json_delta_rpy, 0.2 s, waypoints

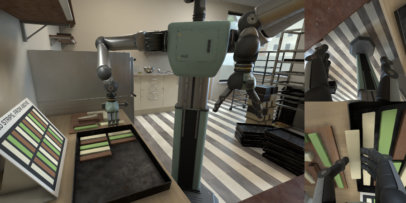R 194 -461 76, -11 -8 -99, 78 61 -14, 28, tips 0 -25 144, 23 21 147, 0 21 146, -23 21 146. L 360 174 276, 0 0 -100, 0 -100 0, 126, tips 0 76 145, 23 -74 147, 0 -74 147, -23 -74 147. Base. Camera 1014 14 472, -93 -25 -27, -27 96 2

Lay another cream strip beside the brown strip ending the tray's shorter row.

{"right": {"position": {"x": 64.6, "y": 74.9, "z": -0.5}, "rotation": {"roll": -1.0, "pitch": 1.7, "yaw": 0.2}, "grip": 0.11, "thumb": {"thumb_x": 0.0, "thumb_y": 3.1, "thumb_z": -0.7}, "index": {"index_x": 0.0, "index_y": -1.2, "index_z": -0.6}, "middle": {"middle_x": 0.0, "middle_y": -0.9, "middle_z": 0.2}, "ring": {"ring_x": 0.0, "ring_y": -0.8, "ring_z": 0.3}}, "left": {"position": {"x": -0.1, "y": 0.1, "z": 0.1}, "rotation": {"roll": -0.1, "pitch": -0.1, "yaw": 0.0}}, "base": {"forward": 0.0, "left": 0.4, "turn_left": 0.0}}
